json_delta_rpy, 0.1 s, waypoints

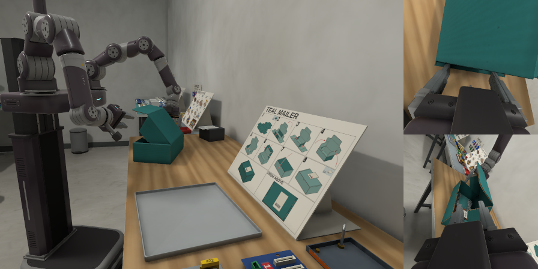R 407 -157 187, 17 96 -24, 60 9 80, 37. L 492 145 94, 0 -45 -89, -100 -1 0, 94. Base. Camera 840 -1049 355, -14 96 -22, 99 15 3

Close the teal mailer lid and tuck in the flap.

{"right": {"position": {"x": 2.5, "y": 7.5, "z": -30.6}, "rotation": {"roll": -12.4, "pitch": 29.4, "yaw": -10.7}, "grip": 0.36}, "left": {"position": {"x": -2.9, "y": -1.8, "z": -6.5}, "rotation": {"roll": 0.2, "pitch": 1.0, "yaw": 0.1}}}
